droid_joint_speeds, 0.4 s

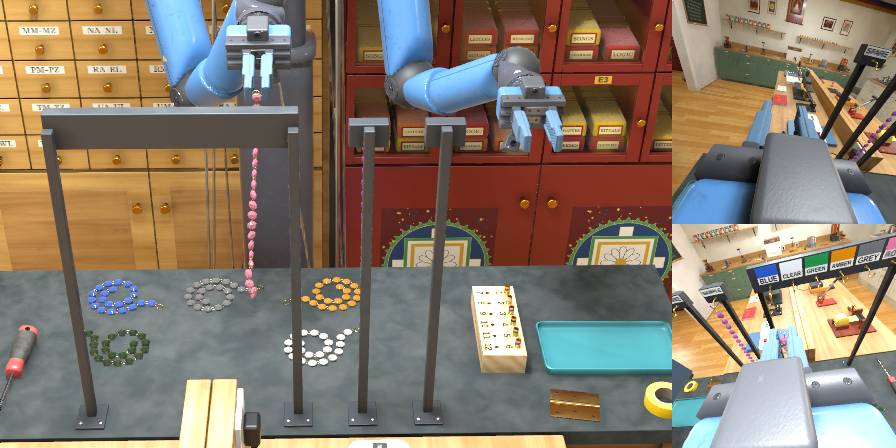R joints -35 14 134 -39 -77 20, 561 -40 464, 97 -6 -22, -6 -100 0, 13. L joints 27 6 118 46 -44 -37, 620 367 398, 100 -5 0, -5 -100 0, 34. Torso joints 804. Base. Camera 1995 -48 1213, -82 7 -57, 8 100 1

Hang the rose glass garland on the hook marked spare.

[-0.35, 0.16, -0.58, -0.69, 0.56, 0.56, 0.89, 0.00, 0.00, -0.01, 0.00, 0.00, 0.00, 0.63, 0.000, 0.000, 0.000, 0.000]
